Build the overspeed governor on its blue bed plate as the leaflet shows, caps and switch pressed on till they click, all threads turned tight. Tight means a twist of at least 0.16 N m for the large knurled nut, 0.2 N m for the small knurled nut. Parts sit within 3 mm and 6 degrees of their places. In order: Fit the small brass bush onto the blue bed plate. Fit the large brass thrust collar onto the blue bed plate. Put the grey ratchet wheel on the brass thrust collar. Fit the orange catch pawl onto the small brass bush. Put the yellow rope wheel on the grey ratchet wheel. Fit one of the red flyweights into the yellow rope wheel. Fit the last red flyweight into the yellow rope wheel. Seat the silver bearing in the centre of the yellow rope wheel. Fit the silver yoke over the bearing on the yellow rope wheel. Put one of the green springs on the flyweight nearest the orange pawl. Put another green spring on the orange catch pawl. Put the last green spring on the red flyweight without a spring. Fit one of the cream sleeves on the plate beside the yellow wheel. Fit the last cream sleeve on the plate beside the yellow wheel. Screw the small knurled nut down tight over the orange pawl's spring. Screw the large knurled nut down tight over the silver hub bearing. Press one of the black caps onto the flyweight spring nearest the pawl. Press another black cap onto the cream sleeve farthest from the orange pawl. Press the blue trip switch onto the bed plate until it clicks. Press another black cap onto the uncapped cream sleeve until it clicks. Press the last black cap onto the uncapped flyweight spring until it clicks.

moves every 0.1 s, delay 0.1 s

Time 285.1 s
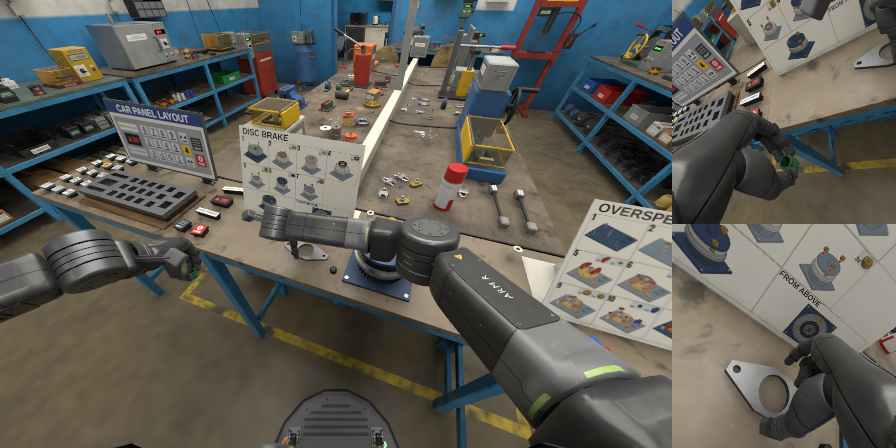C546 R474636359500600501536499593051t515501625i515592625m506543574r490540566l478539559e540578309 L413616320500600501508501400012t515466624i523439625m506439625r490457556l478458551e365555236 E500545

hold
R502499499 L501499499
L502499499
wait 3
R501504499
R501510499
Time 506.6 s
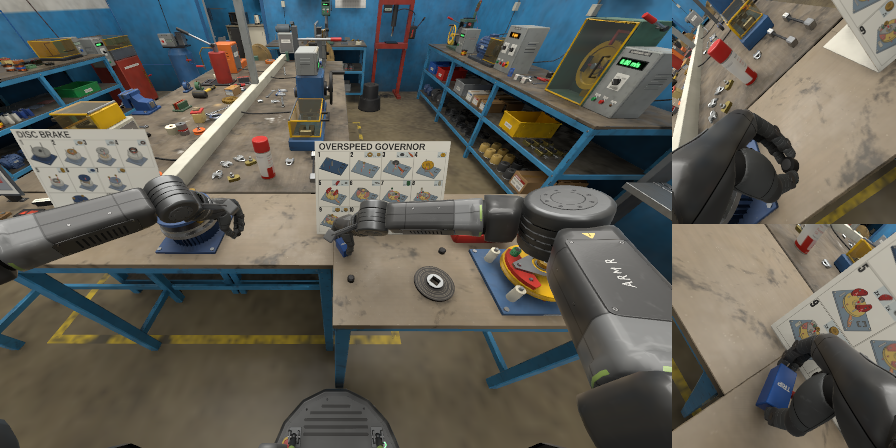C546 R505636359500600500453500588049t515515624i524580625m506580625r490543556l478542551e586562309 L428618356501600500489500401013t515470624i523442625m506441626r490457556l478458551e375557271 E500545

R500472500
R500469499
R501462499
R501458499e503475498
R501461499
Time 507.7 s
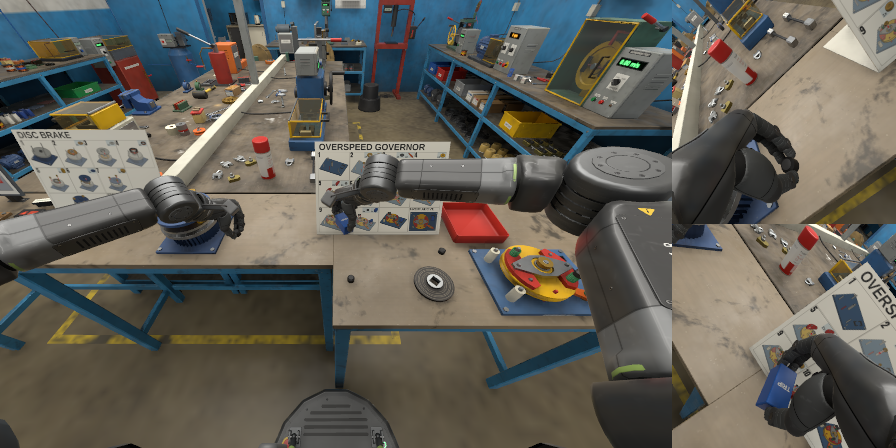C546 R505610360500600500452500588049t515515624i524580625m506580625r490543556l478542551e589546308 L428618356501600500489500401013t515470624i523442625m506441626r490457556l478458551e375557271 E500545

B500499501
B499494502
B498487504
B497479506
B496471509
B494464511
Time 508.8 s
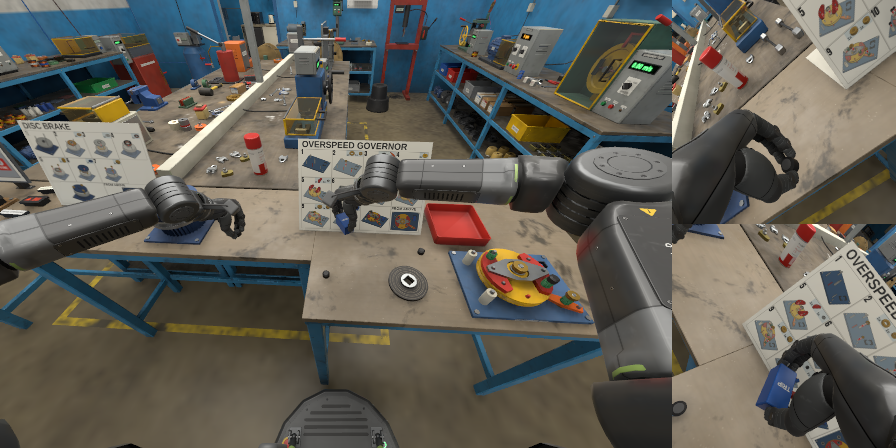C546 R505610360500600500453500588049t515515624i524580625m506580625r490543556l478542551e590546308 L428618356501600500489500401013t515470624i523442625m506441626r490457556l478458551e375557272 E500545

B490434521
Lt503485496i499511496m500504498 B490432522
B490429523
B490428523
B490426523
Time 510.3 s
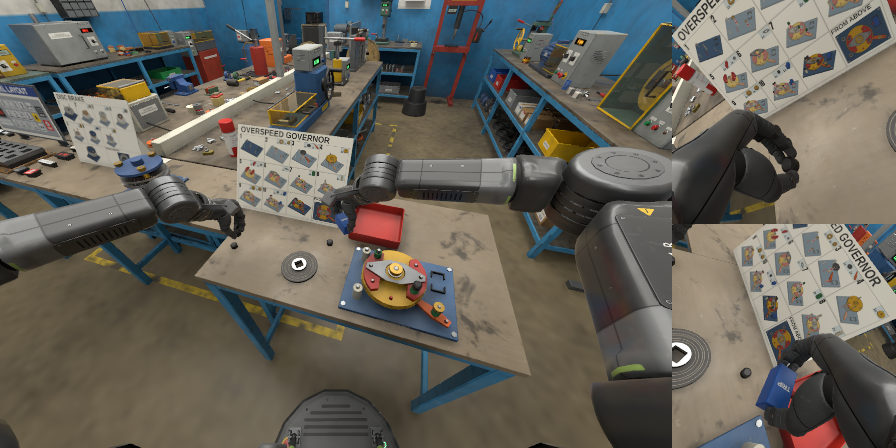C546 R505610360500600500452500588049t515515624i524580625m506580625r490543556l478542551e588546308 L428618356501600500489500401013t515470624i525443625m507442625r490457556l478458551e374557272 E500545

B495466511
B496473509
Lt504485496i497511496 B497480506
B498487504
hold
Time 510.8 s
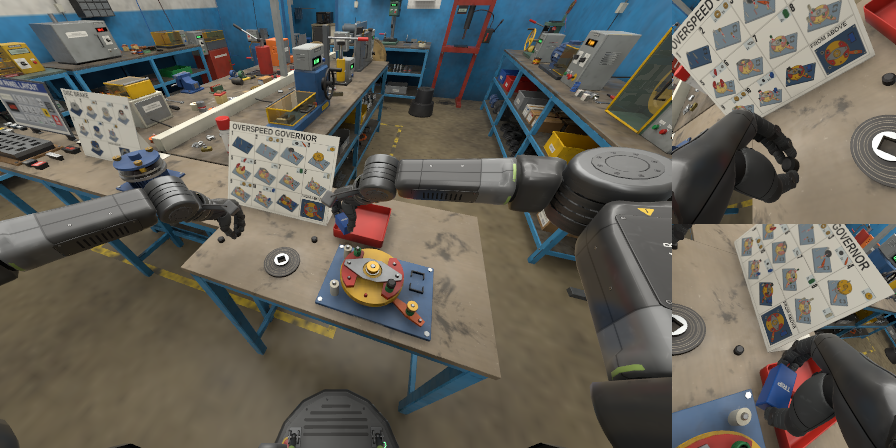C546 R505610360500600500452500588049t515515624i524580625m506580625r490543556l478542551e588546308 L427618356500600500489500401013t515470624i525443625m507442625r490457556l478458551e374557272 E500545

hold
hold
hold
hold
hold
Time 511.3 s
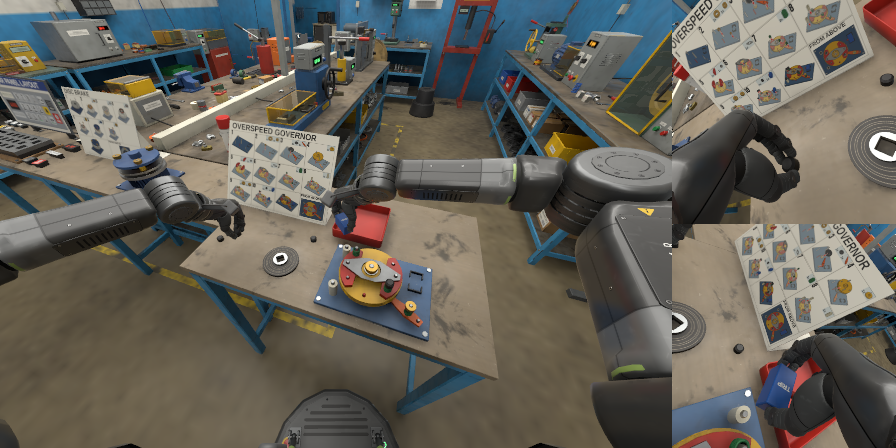C546 R505610360500600500452500588049t515515624i524580625m506580625r490543556l478542551e589546308 L428618356501600500489500401013t516470624i524442626m507442625r490457556l478458551e375557271 E500545

R516493491500490500500 L517493498500502500500
R529489483500479500500 L532490497500504500500
R539490478500470501500 L548491496500506501500
R541495476500465501500 L558496495500508501500
R539498477500463500500 L562500495500510500500e526501532
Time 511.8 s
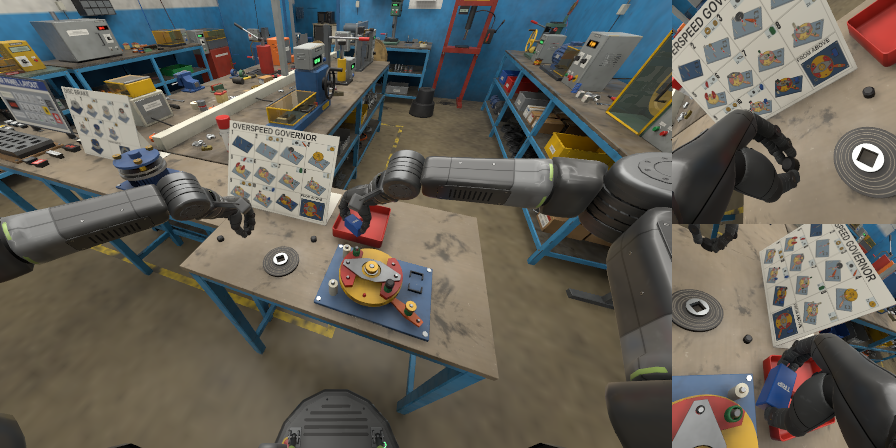C546 R514608354501600500433501574049t515515624i524580625m506580625r490543556l478542551e601546302 L439616356501600500484500401013t516470624i524442626m507442625r490457556l478458551e378557276 E500545

R535499479500463500500 L561502495500511500500e527499531
R533499479500462500500 L562502495501512500500t501485496m500503499
R533500479499460500500 L565502494501513500500
R533498479499458500500 L567501494500513500500
R534498479499458500500e504508496 L568501495500513500500e545504531
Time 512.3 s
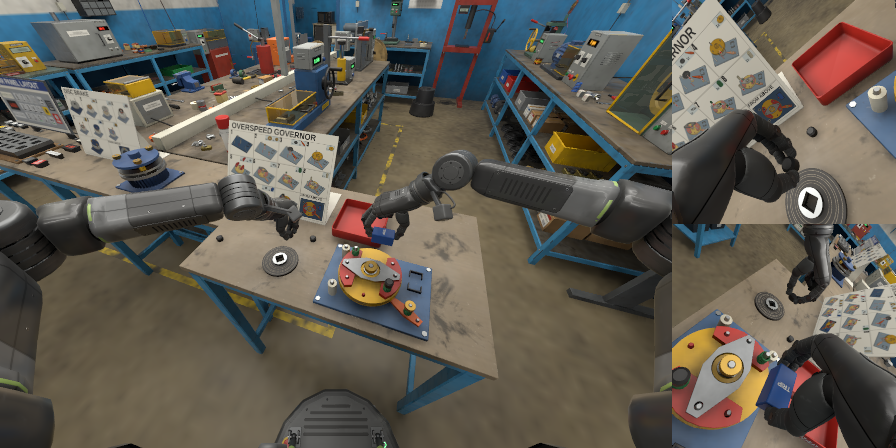C546 R532607344501600501402501518049t515515624i524580625m506580625r490543556l478542551e614552292 L469616354500600500465500406013t515470624i524442626m507441625r490457556l478458551e392558293 E500545

R534500479500458500500e502505498 L567503495500512499500e547503528
R534501479500459500500e500503500 L564504494501510499500e547503524
R531508480499459500500e496506504 L552509494501508500500
R529516481499458499500e493508507 L537514496501506500500
R522529485499458499500e488513511 L520514498
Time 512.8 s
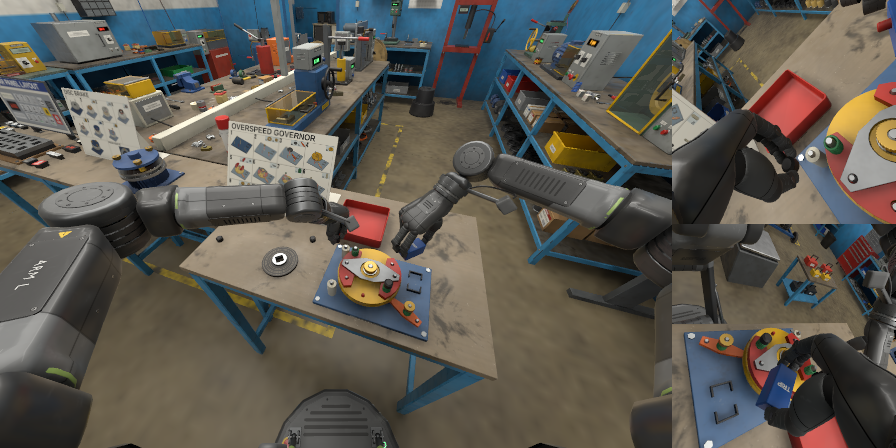C546 R548609335499600501414500449049t515515624i524580625m506580625r490543556l478542551e615556290 L502619352500600500448500415013t515470624i524442626m507441626r490457556l478458551e414560306 E500545

R513540491500459499500e481516517
R504545495499463499500e476518520 L500500499500500499500
R500543497499471499500e477517518
R499528498500483499500 Lt504486496
R500512498
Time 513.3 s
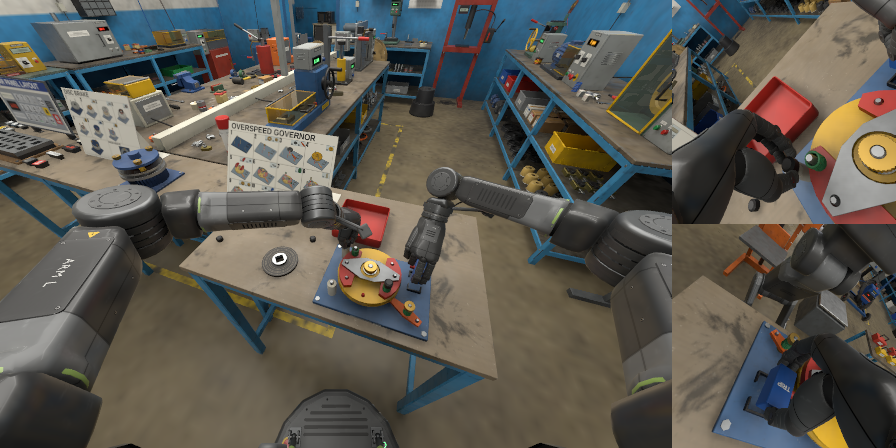C546 R555627331499600500463500407049t515515624i524580625m506580625r490543556l478542551e607563297 L507623352500600500445500416013t515470624i524442626m507441626r490457556l478458551e419562308 E500545

R500501498500498500500
hold
hold
hold
hold
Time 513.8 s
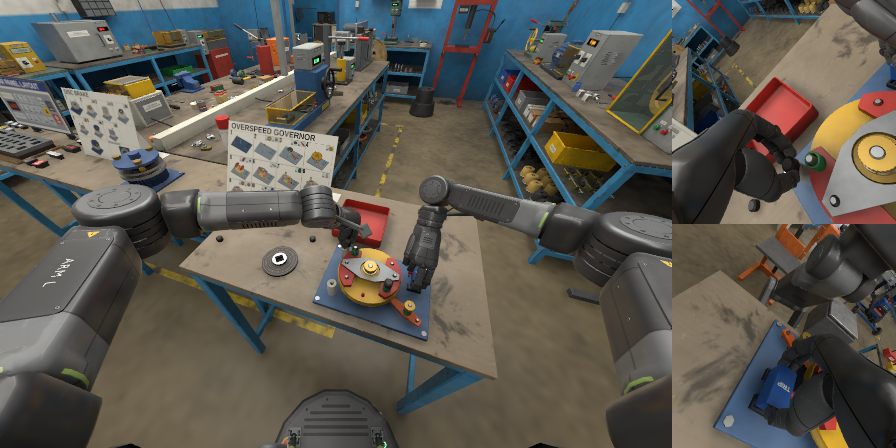C546 R555631331499600500469500405049t515515624i524580625m506580625r490543556l478542551e605565298 L507623352500600500445500416013t516470625i524442626m507442625r490457556l478458551e419562308 E500545

R498498499
R498498500
Lt502485496
hold
R499499499
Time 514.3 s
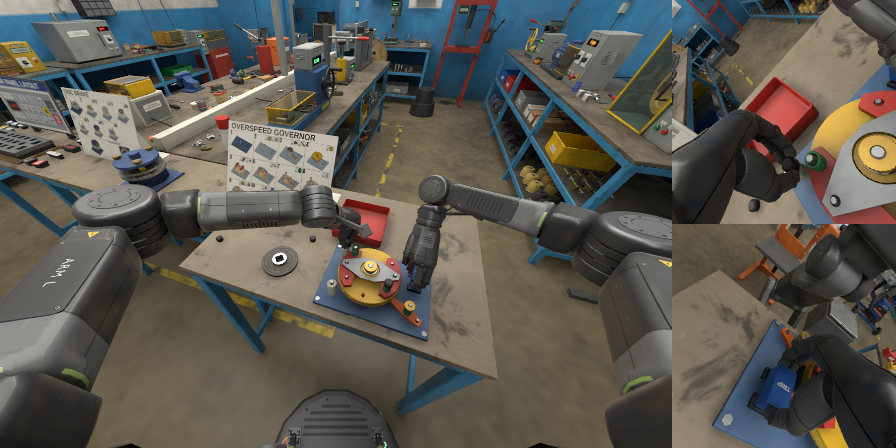C546 R555631331499600500469500405049t515515624i524580625m506580625r490543556l478542551e605565298 L507623352500600500445500416013t516470625i524442626m507441625r490457556l478458551e419562308 E500545

hold
R499499498501500500500
R499499497503500502500
R500499497505500504500
R500500497505499505500
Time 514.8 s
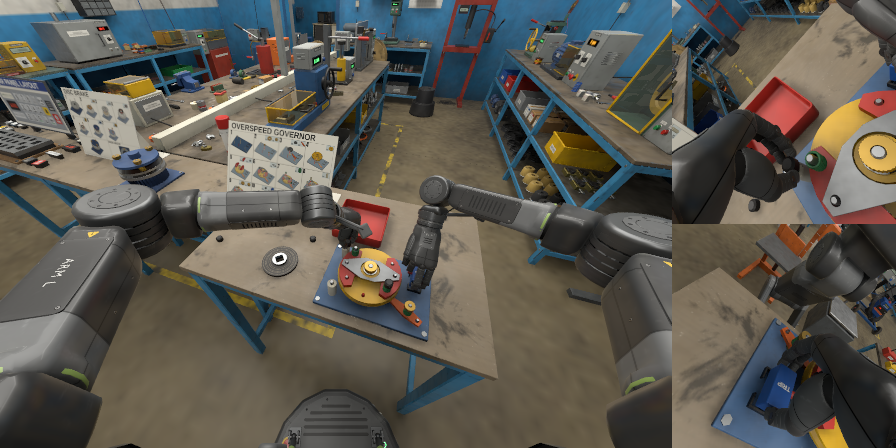C546 R555631331498600502469502405049t515515624i524580625m506580625r490543556l478542551e606565297 L507623352500600500445500416013t516470625i524442626m507441625r490457556l478458551e419562308 E500545

R500500497504499504500
R499502498503500503500
R499503499
R500502498
R500500496
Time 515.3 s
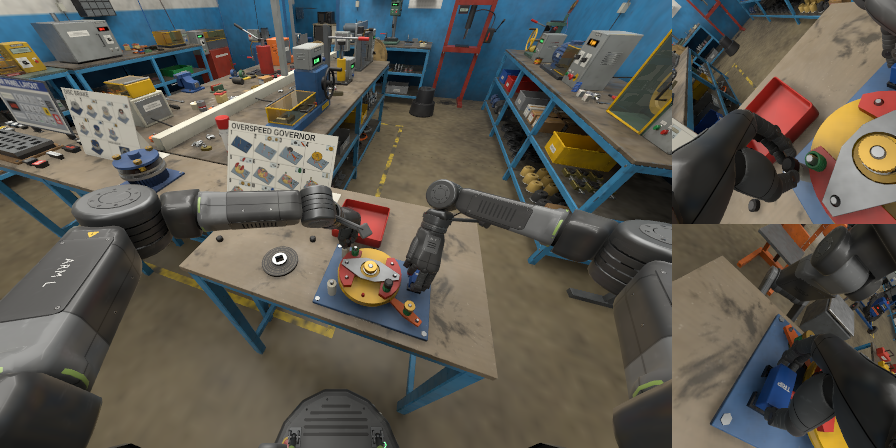C546 R555632330492599508469505405049t515515624i524580625m506580625r490543556l478542551e609565295 L507623352500600500445500416013t516470625i524442626m507441625r490457556l478458551e419562308 E500545

R500500496498500498500 L498500499502500500500
R499500498496500496500 L496501498503500500500
R497501500495499495500 L496503498503500500500
R496501500494499494500 L497504499
R497503500495500495500t503541487m499481495 L499505499
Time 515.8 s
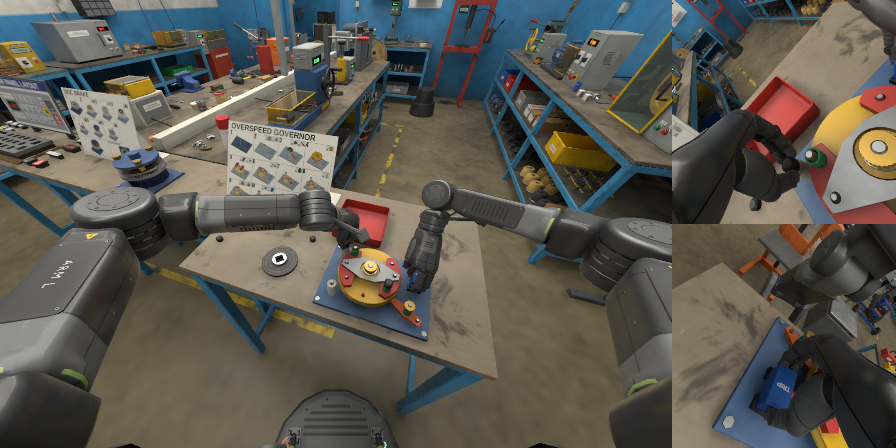C546 R555633330497600503470502405049t515515624i524579625m506579625r490543556l478542551e607566296 L506624352500600504445503416013t516470625i524442626m507441625r490457556l478458551e418563307 E500545

R498505500 L499505499
R498506500499500499500 L500505499
R498508500 L499504499
L499503499
hold
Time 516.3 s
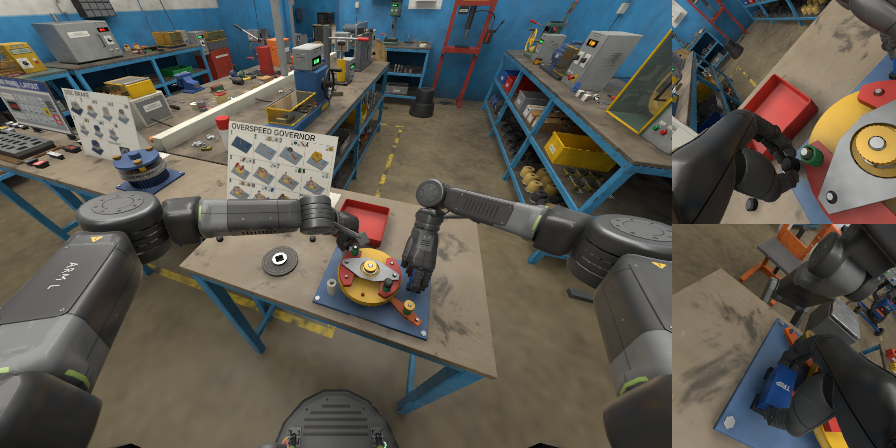C546 R555633331500600500470500405049t516515624i524580626m506579625r490543556l478542551e604566299 L506627353500600504445503416013t515470624i524442626m507441626r490457556l478458551e418565308 E500545

hold
L499504499
L499508499
L499510499
L499512499
L499511499499500500500
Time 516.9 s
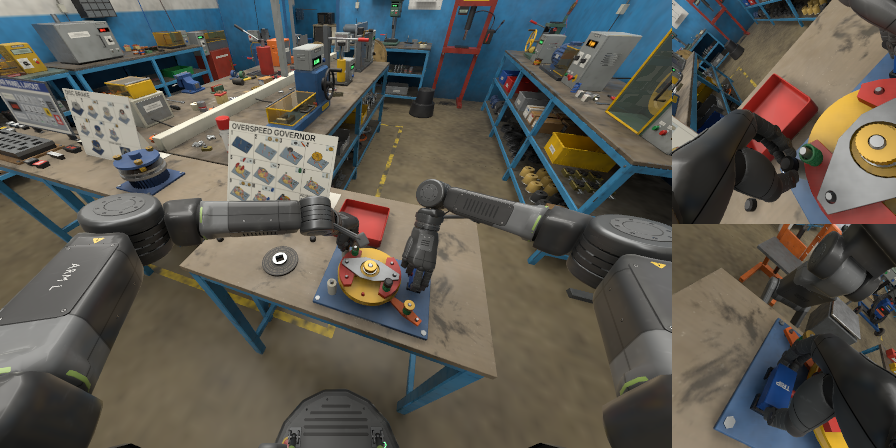C546 R555633331500600500470500405049t516515624i524580626m506579624r490543556l478542551e604567299 L506627353500600504445504416013t515470624i524443625m507441625r490457556l478458551e418566308 E500545

hold
R497502500 L498505498t501484495i498507498m499505498
R497497500 L498500498
R497493500 L498497499
R498491499 L499494499
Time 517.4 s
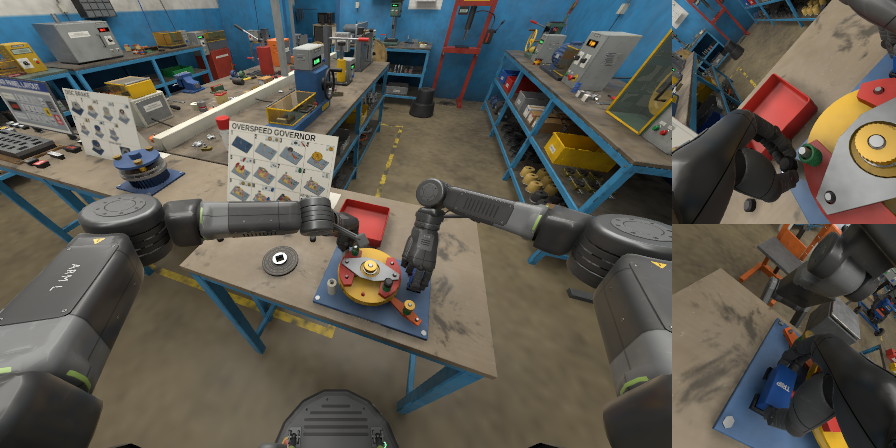C546 R555633331500600500470500405049t515515624i524580626m506579625r490543556l478542551e604566299 L506627353500600504445504416012t515469624i524443626m506442624r490457556l478458551e418566308 E500545

R499492498 L499493499
Rt504540487m500479494 L499494499
hold
R499498499
Lt502485496i498510496
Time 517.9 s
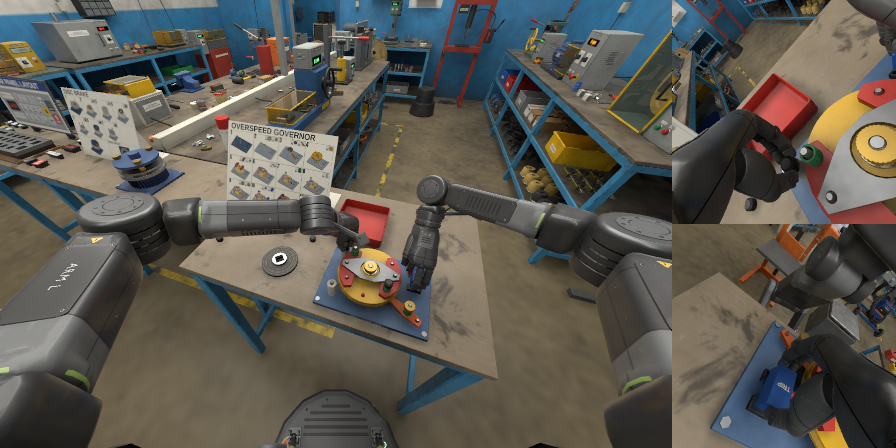C546 R554630330501600499470499405049t515515624i524579626m507580625r490543556l478542551e605565298 L506627352500600503445503416013t515469624i524442626m506441625r490457556l478458551e418565307 E500545

R499499499501500501500
R500500498504500503500
R501501497506500504500
R501501497506500504500
R500501498504500503500
R499503499
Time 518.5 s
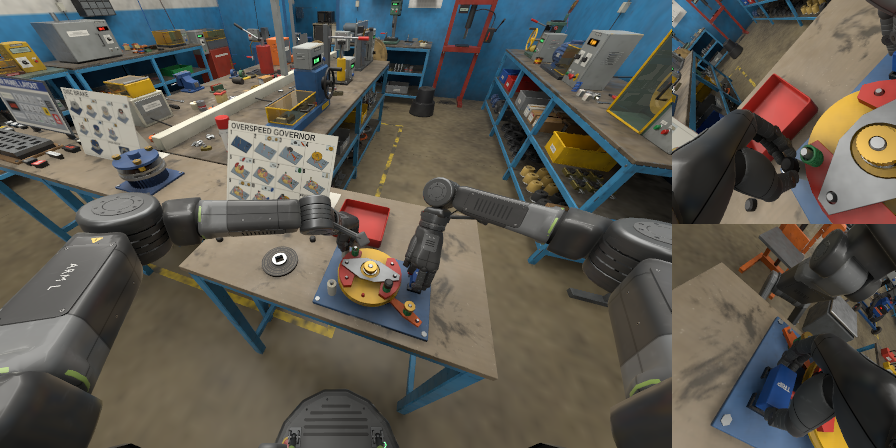C546 R555631330495600506470504405049t515515624i524579626m507580625r490543556l478542551e608566295 L506627352500600503445503416013t515470625i524442626m506442625r490457556l478458551e418565307 E500545

R499503498t505540488
R500502496
R500500496499500499500e499498501
R499500498497500497500e494498505
R498500499495500496500
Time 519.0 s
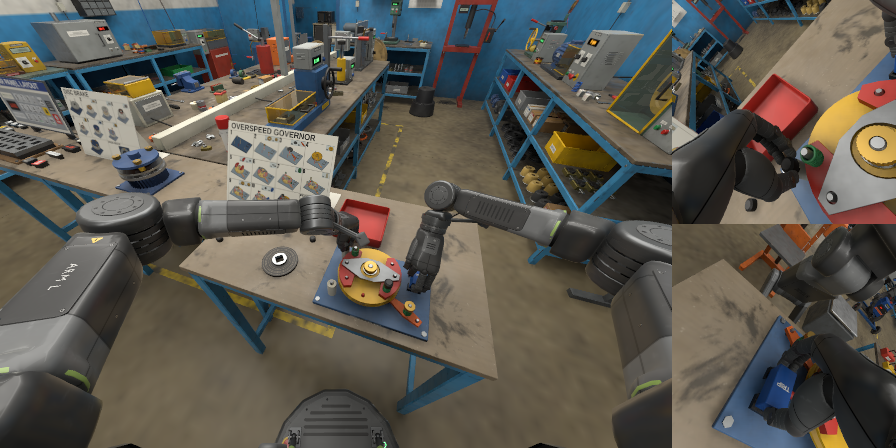C546 R555633330495600506470504405049t516515624i524579626m507579625r490543556l478542551e609566294 L506627352500600503445503416013t515470625i524442626m506442625r490457556l478458551e418566307 E500545

R497501500494500495500
R497502500495500495500
R497503500497500497500
R498503499498500498500
R499503499
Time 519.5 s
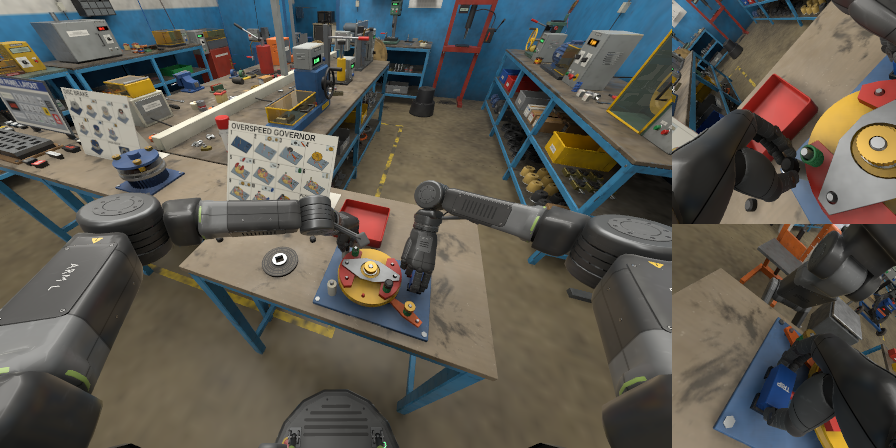C546 R555634330502600499470499405049t516515624i524579626m507579625r490543556l478542551e604567298 L507627352500600503445503416013t515470625i524442626m506442625r490457556l478458551e418566307 E500545

R499502499
hold
hold
R499505499
R499509499
R499511499
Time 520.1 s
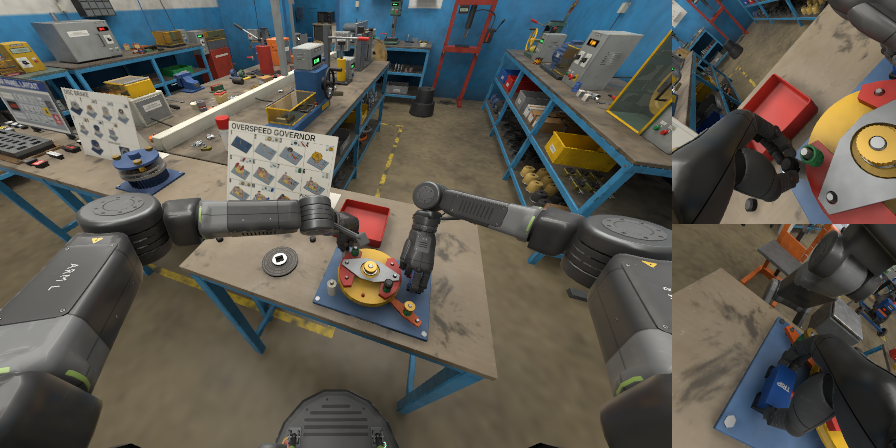C546 R554635330502600498470499405049t516515624i524579626m507579625r490543556l478542551e603567299 L506627352500600504445503416013t515470625i524442626m506442625r490457556l478458551e418566307 E500545

R499513498
R500513498
hold
R500508499
R500503499
R500500498 L499496499
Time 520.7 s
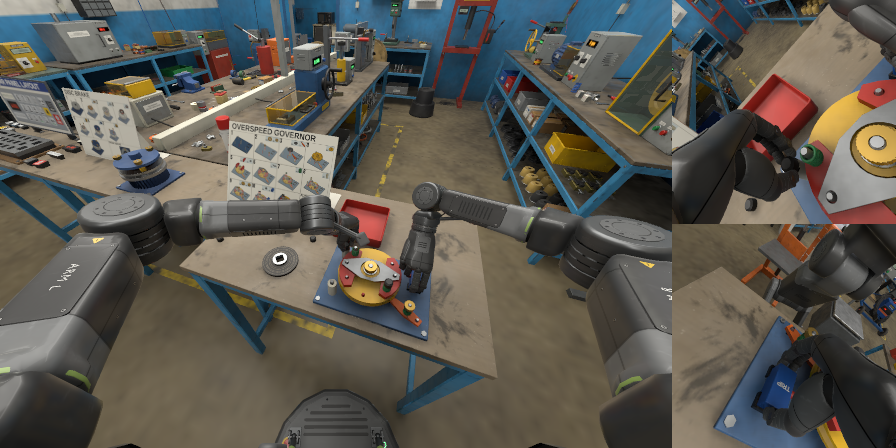C546 R555635331503600498470499405049t517515624i524579625m507579625r490543556l478542551e603568300 L507627353500600504445503416013t515470625i524442626m506441625r490457556l478458551e418566307 E500545

R500497498
R499497499
R499497499
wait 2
R499496498
R499495498
R499495499
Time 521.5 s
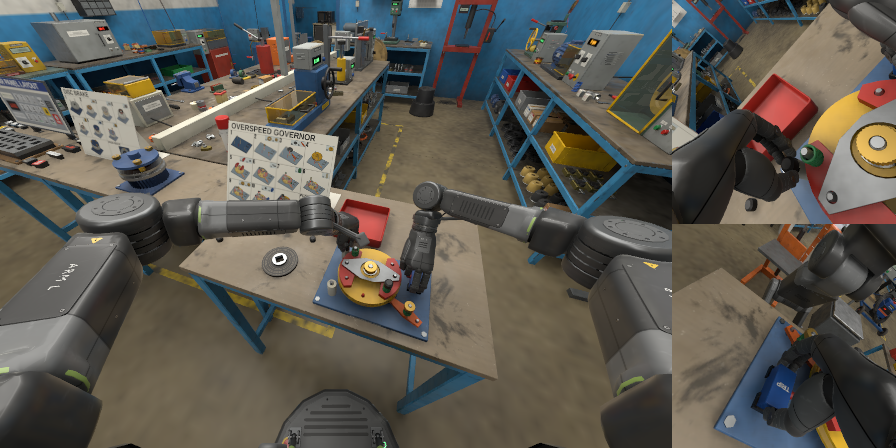C546 R554635330503600498470499405049t516515624i524579626m507579625r490543556l478542551e603568299 L506627352500600503445503416013t515470625i524442626m506442625r490457556l478458551e418566307 E500545

hold
Lt501486496i498511496
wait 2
R499494498t501521496i499489498m500489497 Lt501493498i498505498m500503499
Rt500499500i500499500m500499500e499495502 L499495499t500499500i499500500m500499500
R499494499i500501500m500501500 Lt500501500i500499500
Rt500499500i500502500m500502500 L499495498t500501500i500498500m500498500
R499497499t500499500i500502500m500502500 L499494498t500501500i500498500m500497500
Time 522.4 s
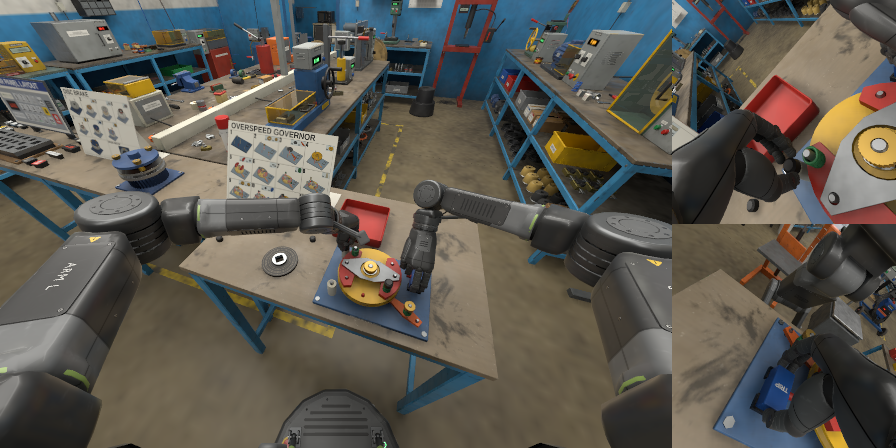C546 R554633330502600498470499405054t516512624i524581626m507581626r490543556l478542551e603566299 L506625352500600504445503416016t515472625i524441626m506441625r490457556l478458551e418565307 E500545

R499499499t500499500i500503500m500502500 L498490499t500499500i500501500m500499500
R499495499t500492500i500507500m500507500r500498503l500499502 L494486500t500504499i500493499m500495500r500502502l500501502e494489499
R499489499t499503500i500497500m500497500r500497510l501497508 L488484501t500506499i500489499m500491500r500501504l500501503
R500482502500501500500t499511500i500490500m500489500 L477488503t500505500i500490500r500503504l501503504
R501480506500503500500t499512500 L467494504t500502500r500501505l501501505
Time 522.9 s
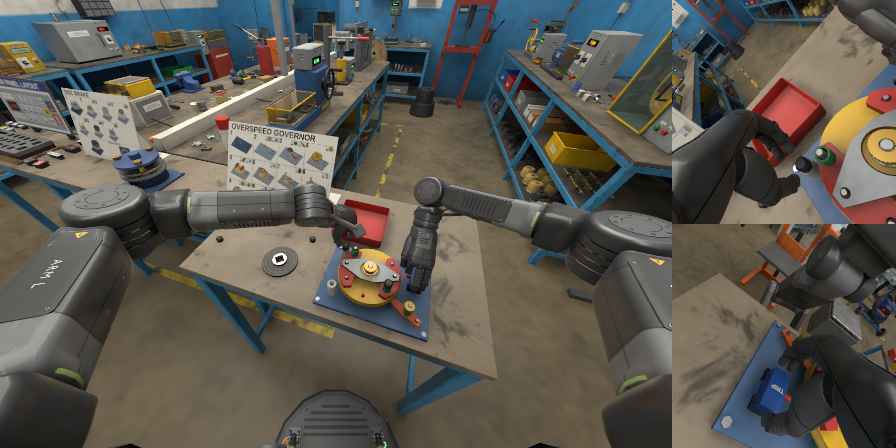C546 R554631330502600498470499405058t516510625i524583626m507583626r490540562l479539556e603565299 L503620353500600504445503416029t515476624i524432625m506433625r490458559l478459553e415561307 E500545

R504483517500507500500t500511500i500493500m500494500 L458499506r500500504
R505490528501511500500t500503500i500494500m500495500 L453501508499500500500r500500504l500500503
R504496539501515500500t500503500 L447504509r500500502e465497480
R499498544500519500500t500502499i500497499m500497499 L442504510r500500502l500500502e464495477
R484499544501524500500t500508499i500495499m500496499r500500498l500501499 L437504510r500500502e464495474
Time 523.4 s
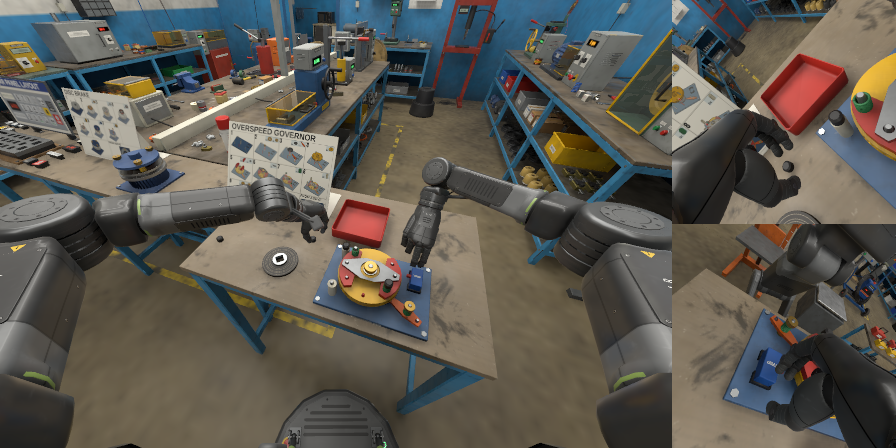C546 R556626344502600498453499411034t515522625i524571626m507571626r490540566l479538559e600564302 L481621357500600503445502416032t515477624i524429626m506430625r490459564l478461558e400560299 E500545

R467500543501530500500t500501500i500499500m499500500r500500501l500501500 L432504511499500500500
R452500538502535500500i500501500m500501500r500500501 L431504512
R445500533502537500500l500500501e474503510 L432504512499501500500m501500501
R443500531502539500500i500501500m500501500e479501508 L432503512
R442500530502541500500e482501506 L432503512
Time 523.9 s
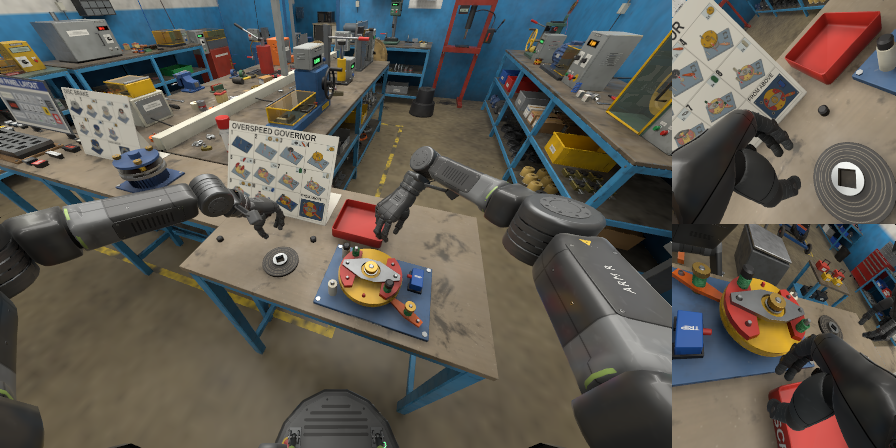C546 R537626363501600498414499450031t515524624i524570625m506570625r490540566l479539559e584566309 L447623362500600501445501417033t515477624i524429626m506430625r490459566l478461559e385559285 E500545

R440500527502541500500e484499505 L432504512
R437500521502540500500 L432505512499500500500
R434501512502540500500 L433506511
R432499502502538501500 L438507511
R431500495502534501500e475481507 L452512508500501501500
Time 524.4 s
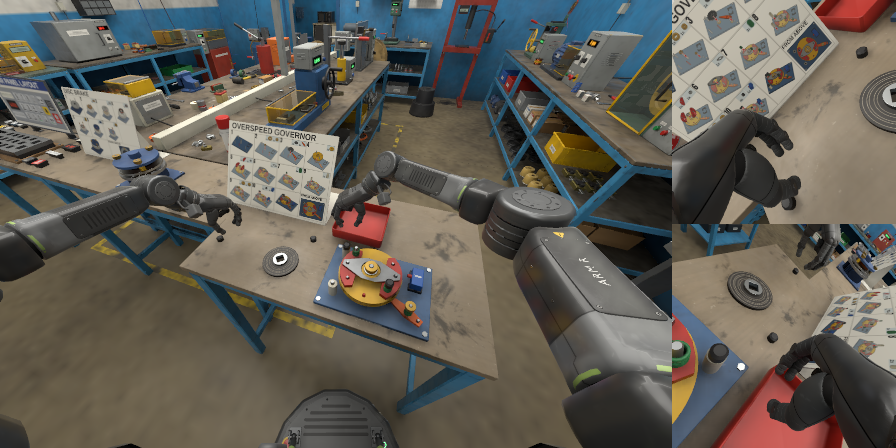C546 R506626374501600499402502517032t515524624i524570625m506570625r490540566l479539559e576564312 L413626368501600500445501417032t515477624i524429626m507430626r490459566l478461559e378561276 E500545

R435503492502529501500e465476507 L469516504
R449509492502522501500e463481506 L486512502
R466515493501515501500e470494503
R483512495501508501500
hold
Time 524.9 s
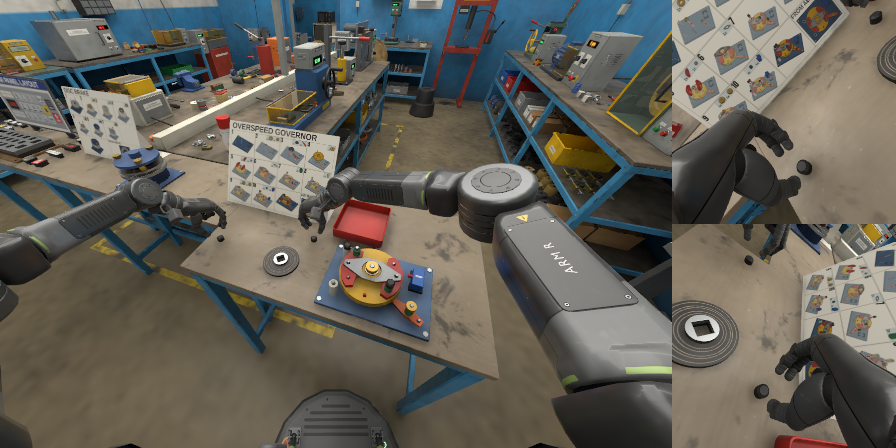C546 R480631371501600500416501555032t515524624i524570625m506570625r490540566l479539559e562556314 L401632370501600500444500417032t515477624i524429626m507430626r490459566l478461559e379565276 E500545

hold
hold
hold
hold
hold
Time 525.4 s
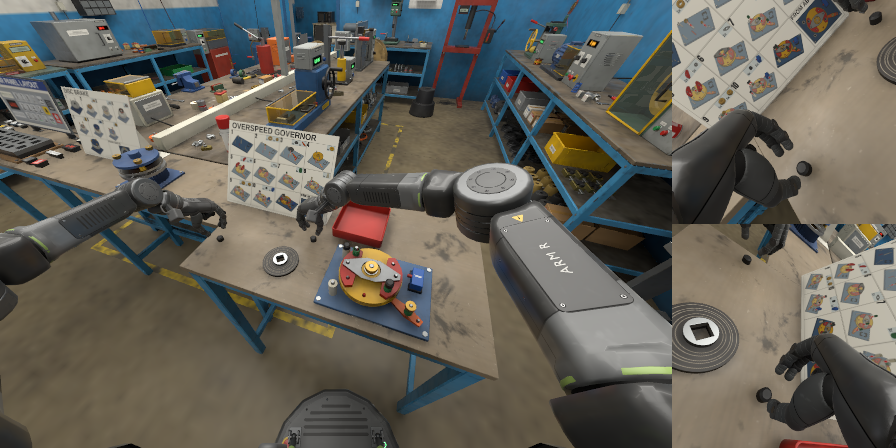C546 R479631371500600501417500555032t515524624i524570625m506570625r490540566l479539559e560556315 L401631370500600500444500417032t515477624i524429626m507430626r490459566l478461559e379565276 E500545

R502500498 L502498498
hold
R503499498
L502498499
hold
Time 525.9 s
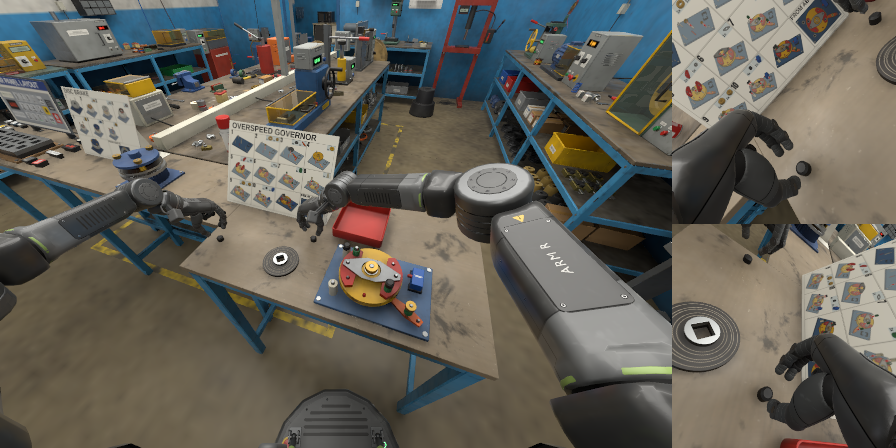C546 R480631371500600501417500555032t515524624i524570625m506570625r490540566l479539559e560556315 L401631370500600500444500417032t515477624i524429626m507430626r490459566l478461559e379565276 E500545

hold
R501507499 L501506498
R502514499499500500500 L502513498e503504504
R502518498 L502517499
R501515499 L501515500
R501512499 L501513499500499500500
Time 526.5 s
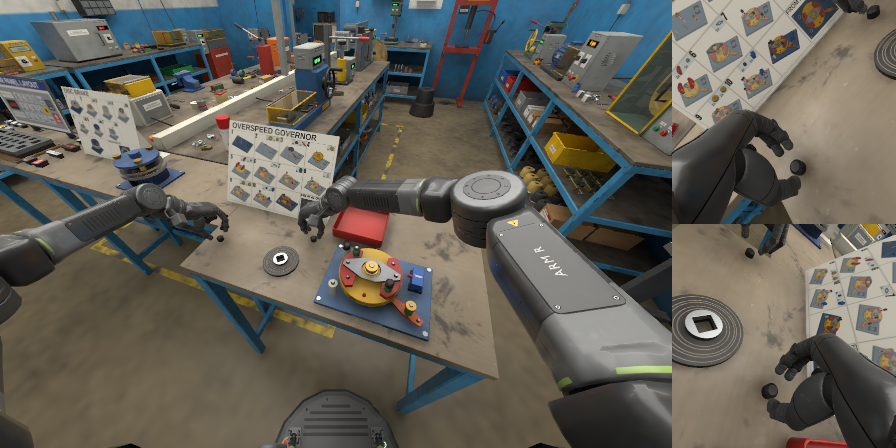C546 R480636371500600500417501555032t515524624i524570625m506570625r490540566l479539559e559560314 L402636370500600500444500417032t515477624i524429626m507430626r490459566l478461559e380566277 E500545

R501508498t500503500i500498500m500498500 L501509498t500497500i499504500m500504500
R501505498t500506500i500495500m500495500 L501505498t500495500i499506500m500506500
R501503499 L501502499t500495500i500507500m500506500
Rt500505500i500495500m500495500 L502500499t500496500i500507499m500506499
Rt500504500i500495500m500495500 Lt500496500i500507499m500506499
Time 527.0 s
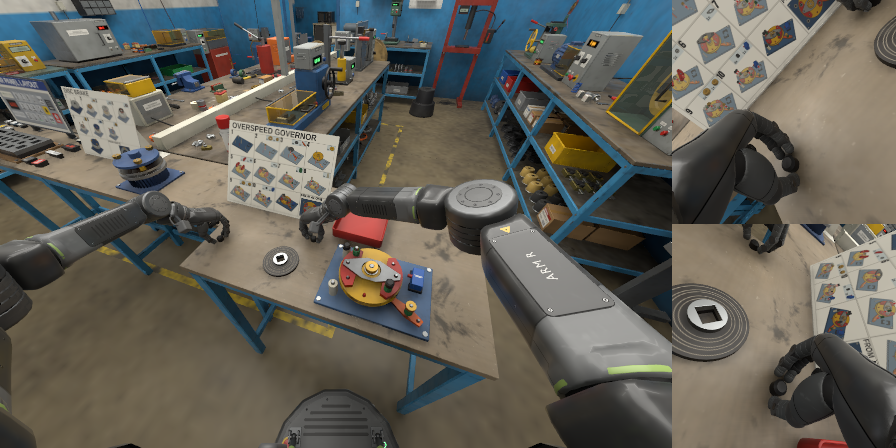C546 R480641371500600500417500555023t515528625i524566625m506566625r490540566l479539559e559563314 L402641370500600500445500417023t515473624i524435626m507435626r490459566l478461559e380569277 E500545

Rt500504500i500495500m500495500 Lt500496500i500506500m500506500
Rt500505500i500495500m500495500 Lt500501500m500502500
Rt500501500i500499500m501500500 Lt501495499i500501500m500501499
Rt500507498i499497499m500498499r500500499 Lt501489497i499502498m499503498r500500497l501500498
Rt501512496i499495498m500496498r500500497l500500497 Lt502484495i499504497m499505497
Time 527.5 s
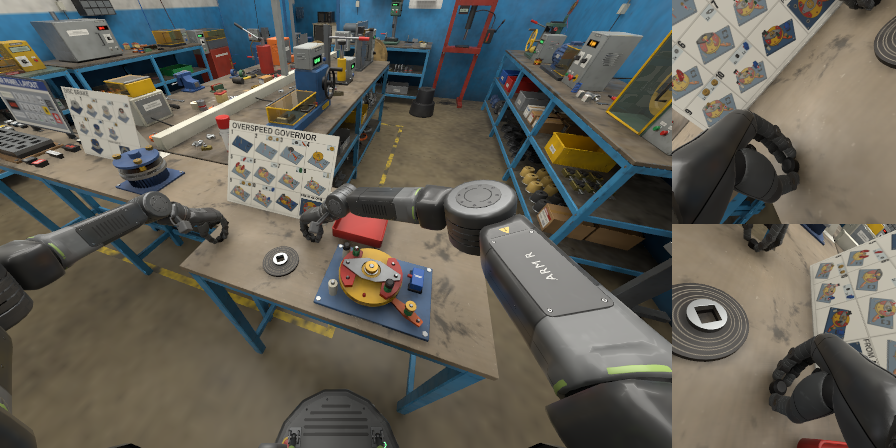C546 R480641371500600500417500555015t515531625i524561626m506562626r490540566l479539559e558563314 L402641370500600500445500417016t515472625i524441626m507440625r490459566l478461559e380569277 E500545

Rt501515495i499493498m499493497l501500497 Lr500500497l501500497
Rr500500497 Lt501487496i499508498m500507497r500500497
R501496498t501514496i498492498m500492497r500500497l501501498 L501496499m500508497r500500497l501500498
R501492498i498491497l501501498 L501491499t500488497i498508498r500500497l500500498
R502486498r500500497l500500498 L504486497r500500497l500500498
